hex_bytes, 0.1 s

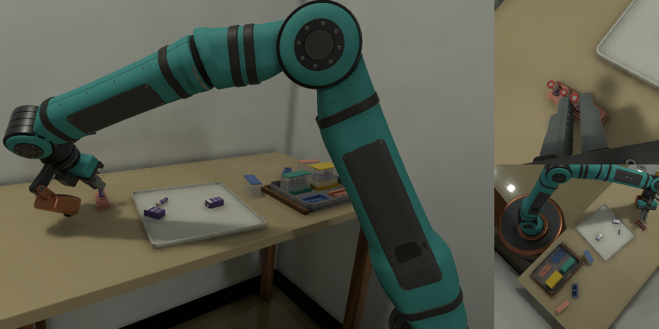R -362 307 757, 19 72 66, 96 0 -28, 9. Camera 367, 2 29 96, 100 -6 0

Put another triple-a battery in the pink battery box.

7EB805818800800800FFE
